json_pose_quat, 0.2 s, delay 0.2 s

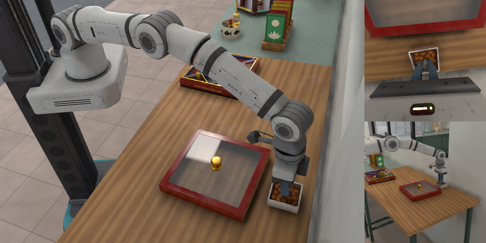R 648 -490 47, 5 -3 -100, 47 88 0, 14. Camera 442 -987 741, -5 75 -66, 100 -1 -9
{"arm": {"position": [0.648, -0.490, 0.047], "rotation": [0.030, 0.241, 0.970, -0.008], "gripper": 0.014}}

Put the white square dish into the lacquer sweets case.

{"arm": {"position": [0.636, -0.443, 0.109], "rotation": [0.030, 0.213, 0.976, -0.007], "gripper": 0.000}}
